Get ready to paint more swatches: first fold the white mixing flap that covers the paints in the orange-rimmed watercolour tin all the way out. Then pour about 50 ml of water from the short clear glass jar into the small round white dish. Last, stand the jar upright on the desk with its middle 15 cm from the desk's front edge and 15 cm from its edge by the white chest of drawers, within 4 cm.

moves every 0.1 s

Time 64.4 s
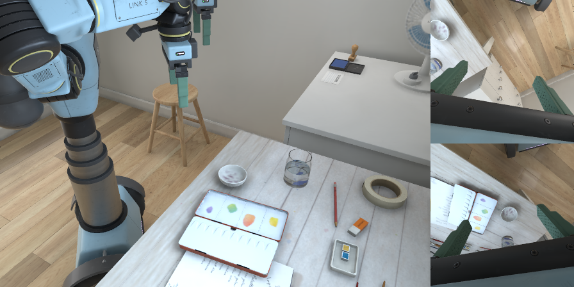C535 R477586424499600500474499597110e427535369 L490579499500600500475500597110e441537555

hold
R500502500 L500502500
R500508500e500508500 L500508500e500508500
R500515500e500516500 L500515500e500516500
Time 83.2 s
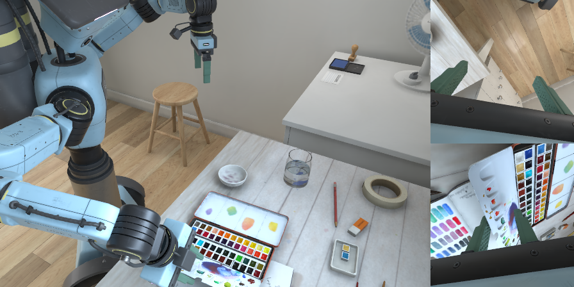C535 R489650352541586531536454581040e395590354 L490608499500600500475500597110e442567555

R491512487
R491508482498500500500
R492504485496500501500
R496501492498500501500
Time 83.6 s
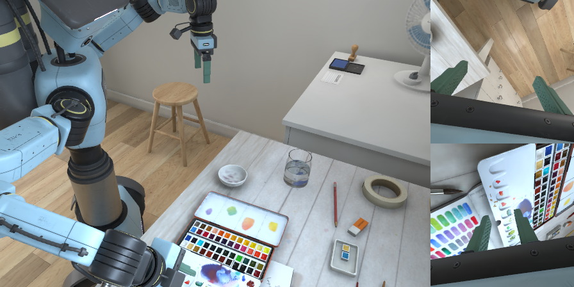C535 R485653346543585531536452580040e393592354 L490608499500600500475500597110e442567555

hold
hold
hold
R499485501494501503506
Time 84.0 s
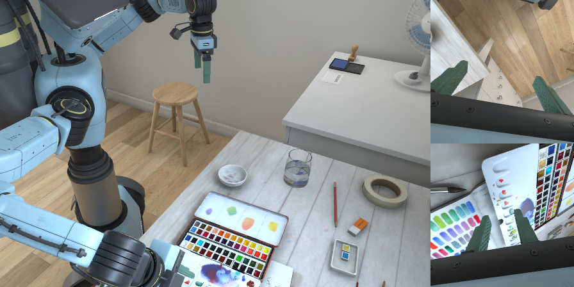C535 R485653345542585531536453581040e393592354 L490608499500600500475500597110e442567555

R499469502487501506515
R504463510485500505500
R513467520486499502509
R523477532490497498500
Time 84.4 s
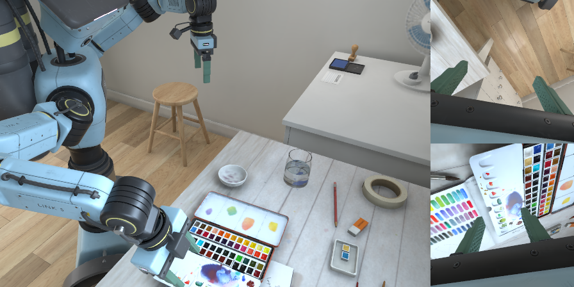C535 R487639350537592513538473588064e394582357 L490608499500600500475500597110e442567555

R529487540493495495508
R532491543495494493500
R532492544496494493508e522497500
R532493545496495493500
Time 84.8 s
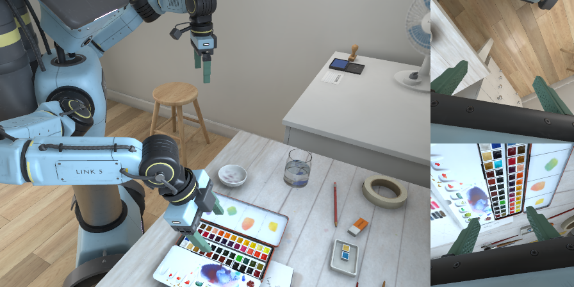C535 R500634368543590507529478593080e402580357 L490608499500600500475500597110e442567555

R533494545495495493507
R533496544495494493500
R531498543496494493505
R528500540496495494500
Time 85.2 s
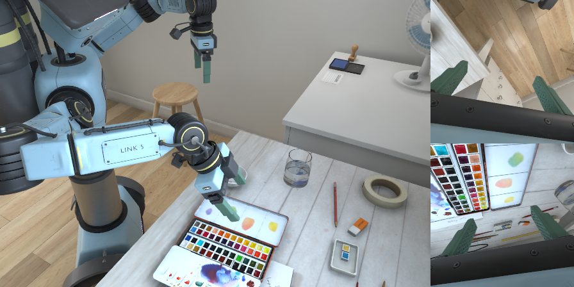C535 R515633387552585504519483597092e417583357 L490608499500600500475500597110e442567555

R526501537496496494500
R525501533497496494504e533513505
R523502530497496495500e527490512
R522503530497496495500e525475518
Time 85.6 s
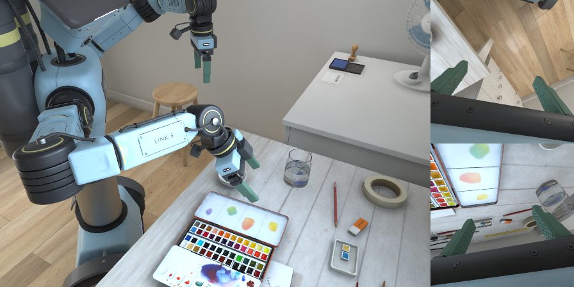C535 R525634402558582502513488598096e431586359 L490608499500600500475500597110e442567555

R524503534496495495504
R527505539496495494500
R530508544496494493503
R531508545496494493500
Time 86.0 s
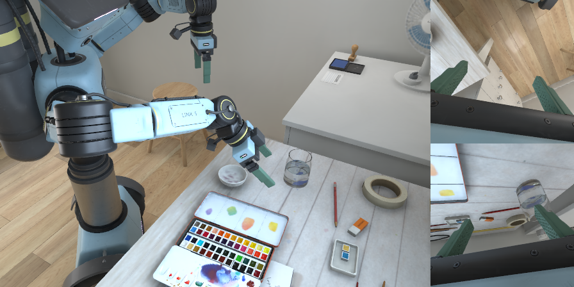C535 R537636418564576501506494600103e446574372 L490609499500600500475500597110e442566556

R530508544496494494500
R527507540496494494500
R520505530497496495500
R510501514
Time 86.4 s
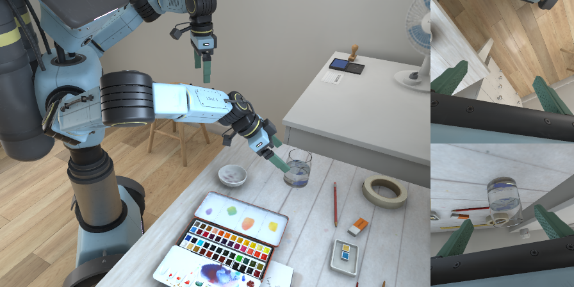C535 R548640434570571501499499600103e460570388 L490609499500600500475500597110e442566556

R503499503499499499503
hold
hold
hold
hold
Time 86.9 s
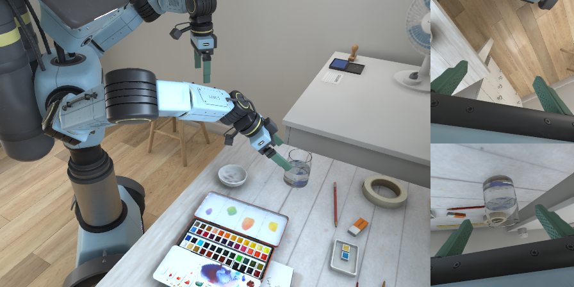C535 R549640435571571502498500600106e460570389 L490608499500600500475500597110e442566556

hold
R509509499
R518517498500500500496
R521521498
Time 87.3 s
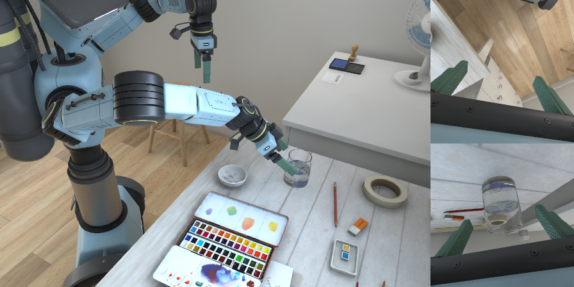C535 R554645435571571501498500600102e463572391 L490609499500600500475500597110e442566556

R520520499500500500492
R519519500
R517518501500499500493
R513514500
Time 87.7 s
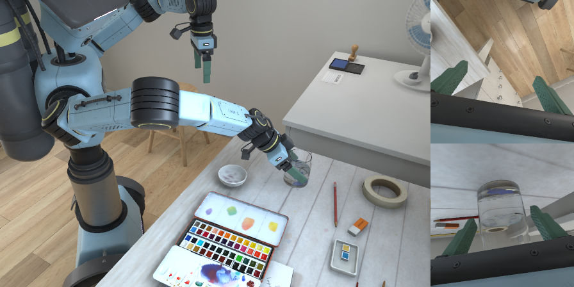C535 R562653435570571502497500600090e470578396 L490608499500600500475500597110e442566556

R510509500
R505504501
hold
hold
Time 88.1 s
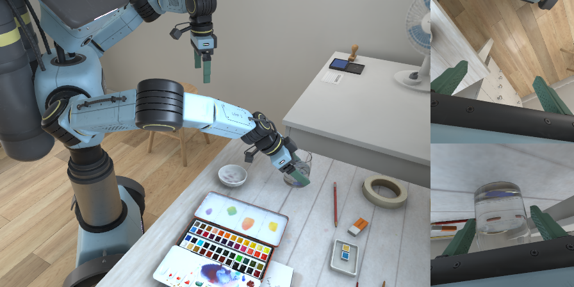C535 R564655435571571502497500600090e472580397 L490608499500600500475500597110e442566556

R500500499500500500468
hold
hold
hold
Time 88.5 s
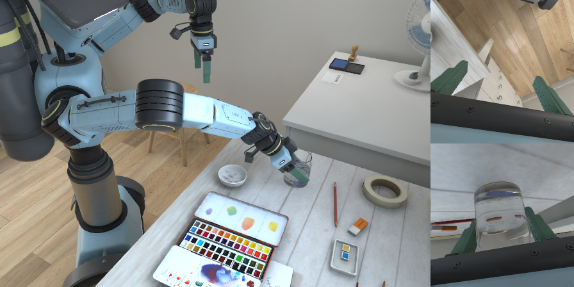C535 R564655435570571502497500600071e471580397 L490608499500600500475500597110e442566556

hold
hold
hold
hold
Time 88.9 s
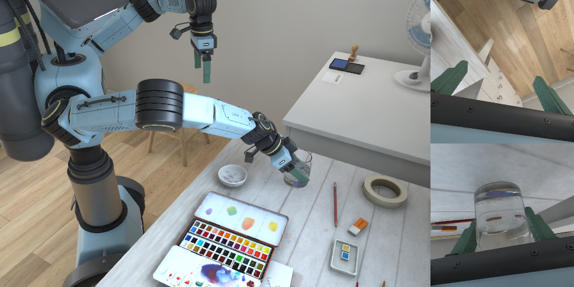C535 R564655435570571502497500600071e471580397 L490608499500600500475500597110e442566556

R500487500
R499474500
R492467501500500500500
R482470500500501501500e484492482
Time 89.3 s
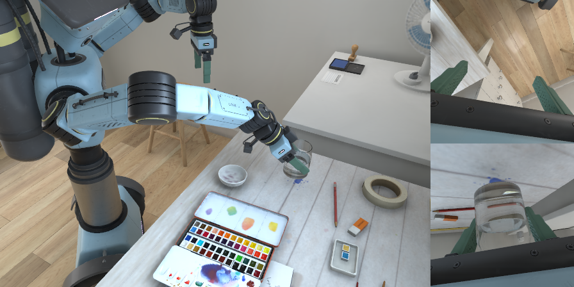C535 R561644435570571502497500600071e468575396 L490609499500600500475500597110e442566556

R469481499500501502500
R458493499500500503500
R453498500500499504500
R452500500500500504500
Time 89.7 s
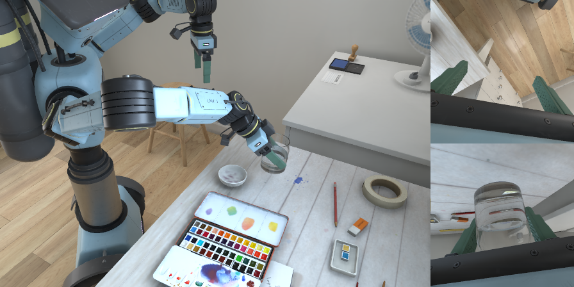C535 R543641434567575502497500600071e459573385 L490608499500600500475500597110e442567555

R452501499500500504500
R452501499500500504500
R451501499500500504500
R451502499500500504500
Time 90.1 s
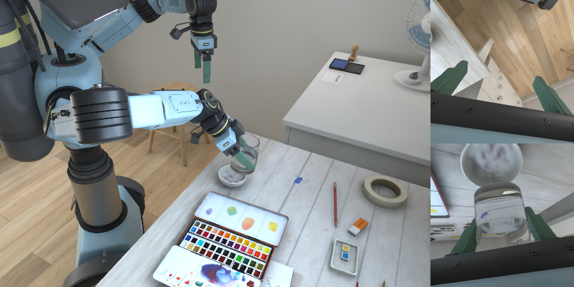C535 R522642434562578502497500600071e450573376 L490608499500600500475500597110e442567555

R452502500500500504500
R452502500500500504500
R458503499500500507500
R466506499500500512500
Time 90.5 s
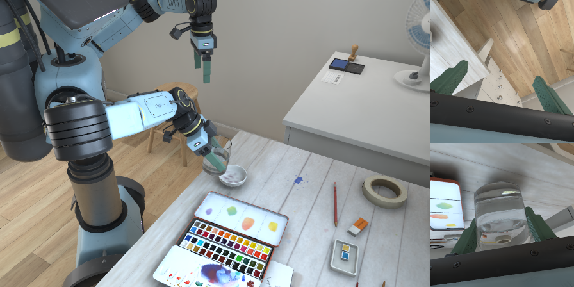C535 R503643434555583502496500600071e441575369 L489608499500600500475500597110e442567555

R477508500500501514500e499499500
R487508500499501515500
R493508499499500515500
R495507500500500515500
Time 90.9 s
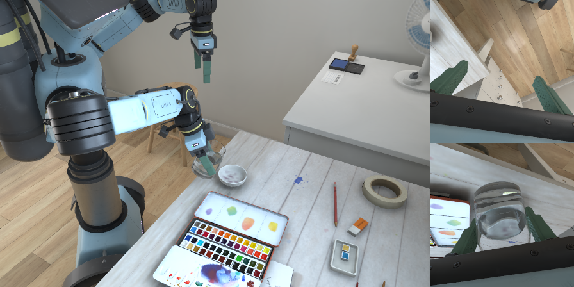C535 R497647433535594501497500600071e442573370 L490609499500600500475500597110e442567555

R496507500500500515500
R497507500499500515500
R498506500499500515500
R498506500500500514500
